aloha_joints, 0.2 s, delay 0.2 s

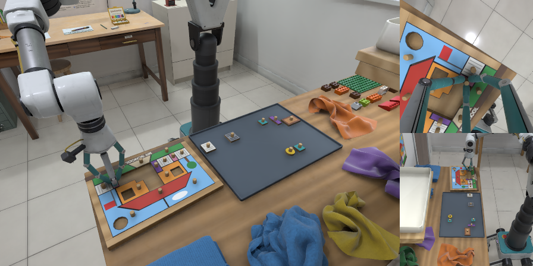R joints 32 84 -53 82 -93 67 -3, 407 -575 752, -1 0 -100, -100 0 1, 10, tips 0 -10 199, 9 6 199, -11 6 199. Torso joints 349. Base. Camera 912 -582 1288, -66 39 -64, 52 86 -1
[0.563, 1.463, -0.925, 1.425, -1.618, 1.174, -0.059, 0.05, 0.000, -0.010, 0.199, 0.009, 0.006, 0.199, -0.011, 0.006, 0.199, 0.349, 0.000, 0.000, 0.000]

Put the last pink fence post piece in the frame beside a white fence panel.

[0.583, 1.494, -0.906, 1.494, -1.619, 1.217, -0.003, 0.10, 0.000, -0.014, 0.199, 0.012, 0.008, 0.199, -0.013, 0.008, 0.199, 0.349, 0.000, 0.000, 0.000]
